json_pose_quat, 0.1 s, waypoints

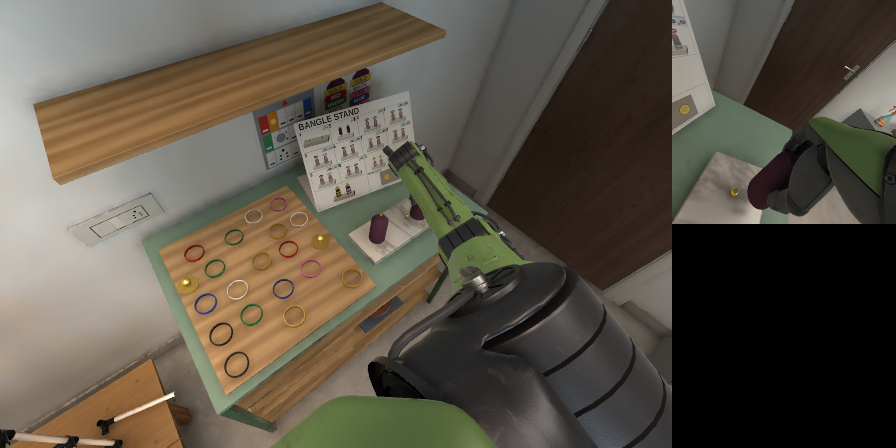R 440 -605 152, -1 0 -100, -22 -97 0, 43, tips 15 20 124, 21 77 126, 4 77 126, -13 71 121. Base. Head -37 53. Camera 110 -45 827, 48 -36 -80, -60 -80 0
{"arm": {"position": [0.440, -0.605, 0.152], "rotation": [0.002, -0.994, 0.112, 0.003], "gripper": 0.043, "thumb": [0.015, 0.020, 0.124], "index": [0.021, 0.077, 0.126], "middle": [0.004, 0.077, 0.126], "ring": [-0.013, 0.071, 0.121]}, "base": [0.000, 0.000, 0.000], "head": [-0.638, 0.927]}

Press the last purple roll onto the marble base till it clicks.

{"arm": {"position": [0.441, -0.606, 0.142], "rotation": [0.000, -0.996, 0.091, -0.001], "gripper": 0.029, "thumb": [0.018, 0.054, 0.113], "index": [0.020, 0.053, 0.120], "middle": [0.005, 0.062, 0.122], "ring": [-0.013, 0.071, 0.122]}, "base": [0.000, 0.000, 0.001], "head": [-0.633, 0.928]}
